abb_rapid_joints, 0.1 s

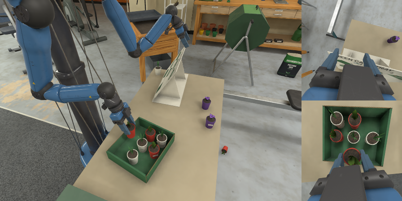R joints -10 -28 130 -3 -81 8, 343 -181 936, 37 2 -93, 4 -100 0, 52. L joints 41 13 123 10 -105 -30, 464 502 1115, 48 20 -85, 15 -98 -15, 78. Torso joints 781. Base. Camera 646 -645 1573, -28 70 -65, 93 35 -3
T_ROB_R: MoveAbsJ [-9.6,-27.6,130.0,-2.6,-80.8,7.6], vmax, fine, tool0;
T_ROB_R: g_MoveTo 52.0;
T_ROB_L: MoveAbsJ [41.2,12.9,122.6,9.8,-105.0,-29.9], vmax, fine, tool0;
T_ROB_L: g_MoveTo 78.0;
Set_torso [781.2];
Set_base [0.0,0.0,0.0];

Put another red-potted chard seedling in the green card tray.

T_ROB_R: MoveAbsJ [-9.7,-27.7,130.2,-2.6,-80.9,7.6], vmax, fine, tool0;
T_ROB_R: g_MoveTo 49.9;
T_ROB_L: MoveAbsJ [46.3,7.5,127.7,11.2,-105.6,-34.7], vmax, fine, tool0;
Set_base [0.0,0.2,0.0];
